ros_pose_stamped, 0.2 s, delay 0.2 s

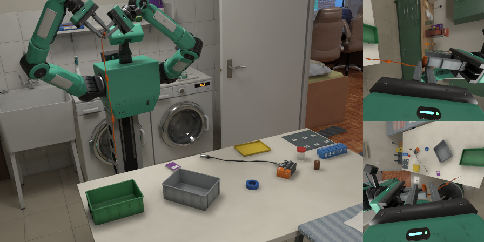R 517 -261 731, 23 60 -76, 19 -80 -57, 30. L 496 -247 715, 16 -86 -49, -25 -51 82, 9. Camera 2013 -737 953, -81 44 -38, 50 87 -5
right_pose: {position: {x: 0.5174, y: -0.2612, z: 0.7311}, orientation: {x: -0.938, y: -0.053, z: -0.140, w: 0.313}}
right_gripper: {position: 0.0302}
left_pose: {position: {x: 0.4960, y: -0.2469, z: 0.7155}, orientation: {x: 0.860, y: -0.071, z: 0.135, w: 0.488}}
left_gripper: {position: 0.0095}

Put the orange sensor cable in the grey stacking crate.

right_pose: {position: {x: 0.5200, y: -0.2539, z: 0.7213}, orientation: {x: -0.938, y: -0.054, z: -0.140, w: 0.314}}
left_pose: {position: {x: 0.4959, y: -0.2471, z: 0.7157}, orientation: {x: 0.860, y: -0.071, z: 0.135, w: 0.488}}
left_gripper: {position: 0.0000}
